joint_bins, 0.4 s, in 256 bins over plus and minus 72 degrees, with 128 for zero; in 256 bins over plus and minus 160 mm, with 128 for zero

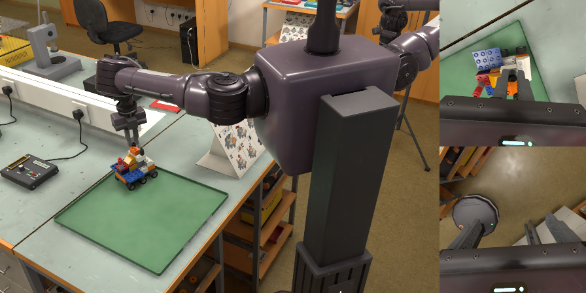R joints -5 117 -4 107 -73 23 110, 389 -475 302, 0 0 -100, 0 -100 0, 110. L joints 94 51 -116 68 -69 11 -62, 549 414 142, 0 0 -100, 17 -98 0, 14. Torso joints 815. Base. Camera -724 498 970, 78 -25 -57, -32 -95 -3

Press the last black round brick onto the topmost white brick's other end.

127 128 129 128 128 128 128 255 127 127 128 127 129 128 128 1 128 128 128 128
